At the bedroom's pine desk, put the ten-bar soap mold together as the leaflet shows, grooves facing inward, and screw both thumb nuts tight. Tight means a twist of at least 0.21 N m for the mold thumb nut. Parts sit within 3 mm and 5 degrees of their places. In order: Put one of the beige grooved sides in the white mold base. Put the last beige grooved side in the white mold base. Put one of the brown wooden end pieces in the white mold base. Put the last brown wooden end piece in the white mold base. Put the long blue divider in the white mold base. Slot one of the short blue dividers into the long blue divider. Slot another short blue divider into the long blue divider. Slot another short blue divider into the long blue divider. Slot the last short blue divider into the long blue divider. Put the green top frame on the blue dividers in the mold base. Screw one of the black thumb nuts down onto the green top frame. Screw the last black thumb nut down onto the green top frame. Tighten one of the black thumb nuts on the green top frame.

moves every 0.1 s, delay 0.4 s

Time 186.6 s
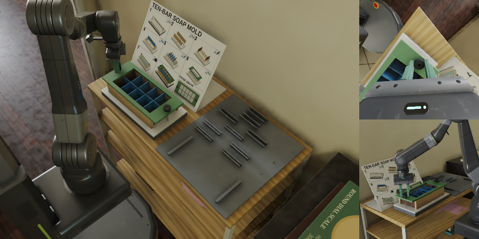C552 R433749516500600500517500599028e414635444

R500500498500552501500
R500500498500549500500
R500500498500531500500
hold
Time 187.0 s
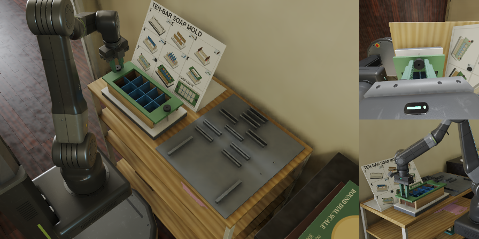C552 R433750516500600500582500558028e414635444

hold
hold
R500500498500500500514
R500500498500500500509
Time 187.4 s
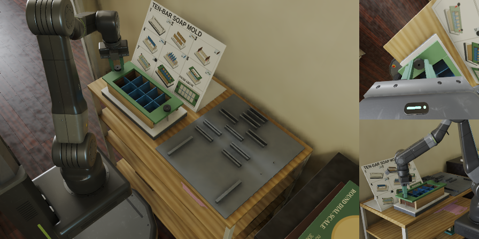C552 R433750516500600500599500515028e414635444

hold
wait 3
R501500499500488500500
R501499499500467500500
R500499500500452500500
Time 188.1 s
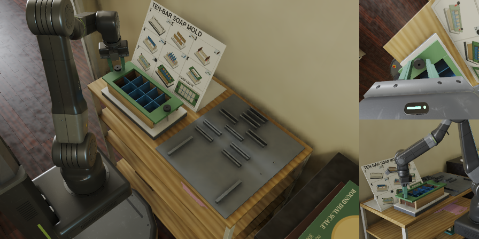C552 R433750515500600500599500515037e414635444

R500499500500448500500
R500500499500447500500
R500500499500447500500
R500499499500447500500
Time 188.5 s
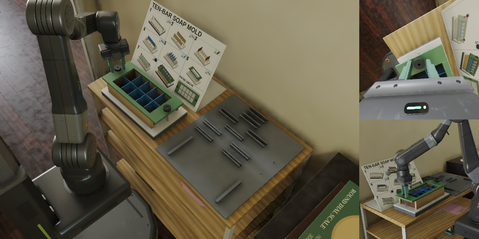C552 R433750515500600500589500546037e414635444

R500499499500447500500
R500499499500447500500
R500499499500448500500
R501499499500448500500
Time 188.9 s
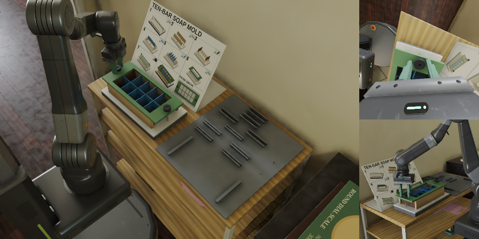C552 R433750515500600500518500598037e414635444

R501500499500447500500
R500500499500447500500
R500500499500447500500
R500499500500447500500
